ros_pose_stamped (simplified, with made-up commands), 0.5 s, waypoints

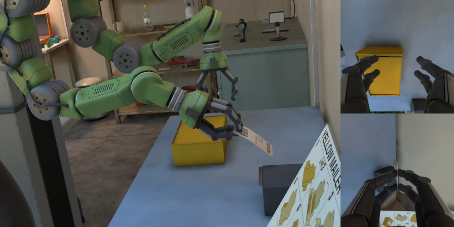R 611 -249 166, 85 4 -53, 53 3 85, 0, tips 18 -4 145, 18 6 146, -18 6 146, -18 -5 145. L 517 131 136, 3 -12 -99, 100 5 3, 83, tips 18 50 147, 18 -49 147, -18 -49 147, -18 49 147. Base. Camera 745 -1393 594, -24 92 -30, 97 21 -13
right_pose: {position: {x: 0.6108, y: -0.2486, z: 0.1661}, orientation: {x: 0.602, y: 0.633, z: 0.351, w: 0.336}}
right_gripper: {position: 0.0000}
right_thumb: {thumb_x: 0.0184, thumb_y: -0.0044, thumb_z: 0.1454}
right_index: {index_x: 0.0184, index_y: 0.0063, index_z: 0.1457}
right_middle: {middle_x: -0.0184, middle_y: 0.0062, middle_z: 0.1455}
right_ring: {ring_x: -0.0184, ring_y: -0.0046, ring_z: 0.1450}
left_pose: {position: {x: 0.5171, y: 0.1315, z: 0.1364}, orientation: {x: 0.687, y: 0.724, z: -0.033, w: 0.054}}
left_gripper: {position: 0.0832}
left_thumb: {thumb_x: 0.0184, thumb_y: 0.0497, thumb_z: 0.1465}
left_index: {index_x: 0.0184, index_y: -0.0494, index_z: 0.1466}
left_middle: {middle_x: -0.0184, middle_y: -0.0494, middle_z: 0.1470}
left_ring: {ring_x: -0.0184, ring_y: 0.0494, ring_z: 0.1466}
base: {forward: 0.0000, left: 0.0000, turn_left: 0.000}

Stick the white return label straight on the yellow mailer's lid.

right_pose: {position: {x: 0.4898, y: -0.0896, z: 0.1673}, orientation: {x: 0.598, y: 0.633, z: 0.357, w: 0.337}}
right_thumb: {thumb_x: 0.0184, thumb_y: 0.0088, thumb_z: 0.1380}
right_index: {index_x: 0.0184, index_y: -0.0140, index_z: 0.1345}
right_middle: {middle_x: -0.0184, middle_y: -0.0134, middle_z: 0.1345}
right_ring: {ring_x: -0.0184, ring_y: 0.0125, ring_z: 0.1360}
left_pose: {position: {x: 0.5172, y: 0.1313, z: 0.1364}, orientation: {x: 0.687, y: 0.724, z: -0.033, w: 0.054}}
left_gripper: {position: 0.0836}
left_thumb: {thumb_x: 0.0184, thumb_y: 0.0493, thumb_z: 0.1465}
left_index: {index_x: 0.0184, index_y: -0.0503, index_z: 0.1466}
left_middle: {middle_x: -0.0184, middle_y: -0.0498, middle_z: 0.1470}
left_ring: {ring_x: -0.0184, ring_y: 0.0498, ring_z: 0.1465}
base: {forward: 0.0002, left: 0.0000, turn_left: 0.000}
